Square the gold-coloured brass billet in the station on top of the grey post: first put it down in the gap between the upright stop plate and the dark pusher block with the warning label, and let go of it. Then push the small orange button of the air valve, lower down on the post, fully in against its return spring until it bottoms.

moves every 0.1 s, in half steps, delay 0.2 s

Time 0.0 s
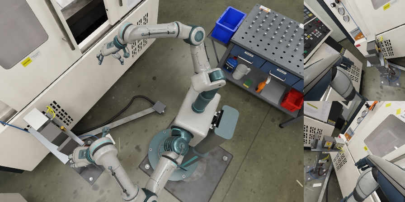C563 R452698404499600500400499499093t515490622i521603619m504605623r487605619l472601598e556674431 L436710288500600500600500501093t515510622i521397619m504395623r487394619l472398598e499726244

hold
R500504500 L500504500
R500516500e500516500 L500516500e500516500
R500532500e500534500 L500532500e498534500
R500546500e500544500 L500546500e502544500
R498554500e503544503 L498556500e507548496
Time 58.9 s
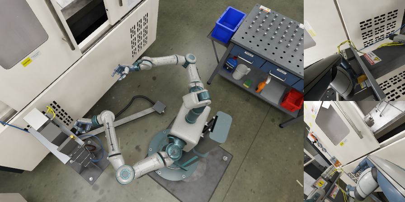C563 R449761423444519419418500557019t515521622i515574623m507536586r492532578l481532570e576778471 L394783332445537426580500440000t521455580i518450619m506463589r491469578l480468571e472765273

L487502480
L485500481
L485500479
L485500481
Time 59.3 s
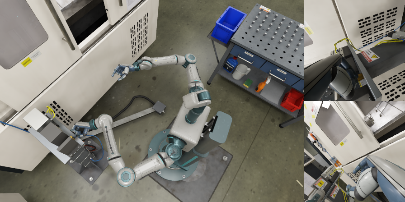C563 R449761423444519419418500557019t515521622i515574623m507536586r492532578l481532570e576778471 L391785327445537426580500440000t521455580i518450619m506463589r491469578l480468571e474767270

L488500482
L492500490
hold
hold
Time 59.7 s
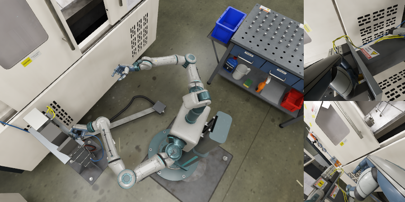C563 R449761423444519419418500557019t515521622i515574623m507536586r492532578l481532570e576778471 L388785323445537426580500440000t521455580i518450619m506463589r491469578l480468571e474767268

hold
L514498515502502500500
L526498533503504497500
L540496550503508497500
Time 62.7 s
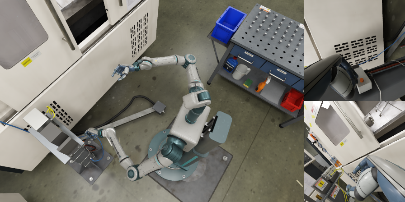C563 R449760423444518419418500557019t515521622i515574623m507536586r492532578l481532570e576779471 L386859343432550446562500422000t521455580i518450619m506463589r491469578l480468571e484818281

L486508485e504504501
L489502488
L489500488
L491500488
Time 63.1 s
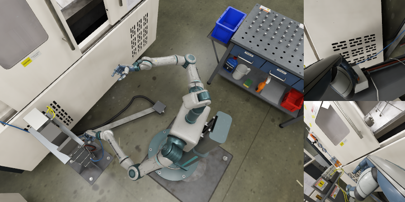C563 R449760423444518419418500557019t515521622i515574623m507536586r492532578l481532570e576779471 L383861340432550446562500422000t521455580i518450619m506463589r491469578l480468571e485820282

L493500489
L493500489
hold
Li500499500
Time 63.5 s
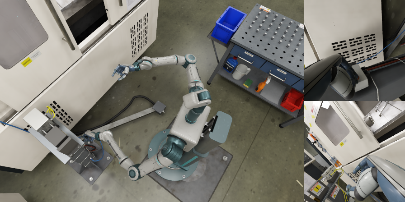C563 R449761423444518419418500557019t515521622i515574623m507536586r492532578l481532570e576779471 L382861340432550447562500421000t521455580i518451619m506463589r491469578l480468571e485820282

L494500491
L502500502
L514498517i499497501
L533494540i499496501
L547490553i500501500
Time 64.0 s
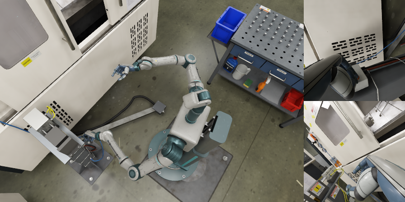C563 R449761423444518419417500556019t515521622i515574623m507536586r492532578l481532570e576779471 L383861340432550446562500422000t521455580i518450619m506463589r491469578l480468571e485820282

L552486556i501503499
L548486551i501504499
L542486542i500501500e503512516
L535488535e505512515
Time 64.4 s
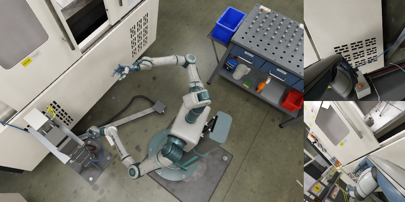C563 R449761423444518419418500557019t515521622i515574623m507536586r492532578l481532570e576779471 L393859351432550446562500422000t521455580i518450619m506463589r491469578l480468571e485822285

L527492527
L518496518
L510498510
hold
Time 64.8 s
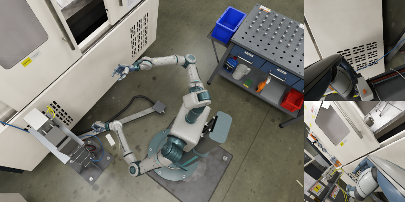C563 R449760423444518419418500557019t515521622i515574623m507536586r492532578l481532570e576779471 L399857357432550446562500422000t521455580i518450619m506463589r491469578l480468571e486823287

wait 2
Lt499500507i499492502m500499502r500500501
Lt497510526i499475504m499487518r499496514l500499503
Lt495534540i502458502m498467531r497477535l497487523
Lt495551533i504460499m498449530r496444541l492461534
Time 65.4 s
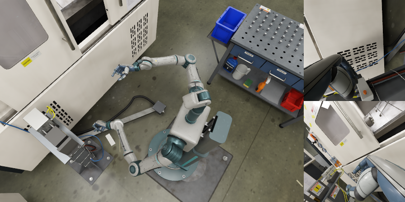C563 R449761423444518419418500557019t515521622i515574623m507536586r492532578l481532570e576779471 L401857359432550446562500422000t521455581i517449620m506463589r491469578l480468571e486823288

Li504475497m499446516r498440527l491439524
Lt499524502i503485496m500463504r499450506l495445505
Lt499511499m500481499r500477498l499471495
Lt499505500r500490498l501489495
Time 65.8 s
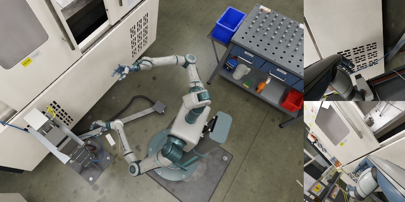C563 R449761423444518419418500557019t515521622i515574623m507536586r492532578l481532570e576779471 L400857359432550446562500422075t516499623i520404621m504414624r487421622l474432606e486823288

Lm500498500r500495499l500494497
Ll499496498
hold
hold
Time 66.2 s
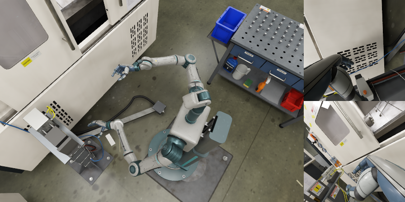C563 R449761423444518419418500557019t515521622i515574623m507536586r492532578l481532570e576779471 L400857359432550446562500422093t515510622i522396619m504395623r487396620l472401600e486823288

hold
hold
hold
hold
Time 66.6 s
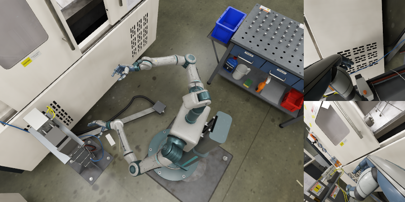C563 R449761423444518419418500557019t515521622i515574623m507536586r492532578l481532570e576779471 L401857359432550446562500422093t515510622i522396619m504395623r487395620l472399599e486823288

hold
hold
hold
hold
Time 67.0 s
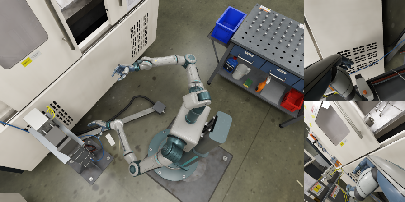C563 R449761423444518419418500557019t515521622i515574623m507536586r492532578l481532570e576779471 L401857359432550446562500422093t515510622i522396619m504395623r487395620l472399599e486823288

done
